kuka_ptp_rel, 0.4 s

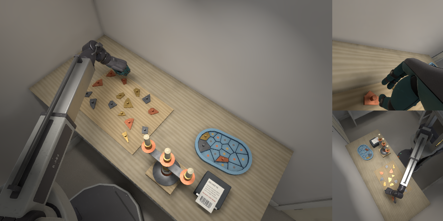R joints -44 86 275 -37 -82 86, 690 468 87, 0 0 -100, 79 -61 0, 20, tips 15 30 122, 24 65 123, 6 65 123, -8 31 78, -18 32 70. Torso joints 695. Base. Camera 391 -257 971, 32 37 -87, 76 -65 1

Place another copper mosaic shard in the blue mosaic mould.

PTP_REL {A1 -0.16, A2 -1.25, A3 1.1, A4 -0.15, A5 0.99, A6 1.50}
GRIP(19.8)
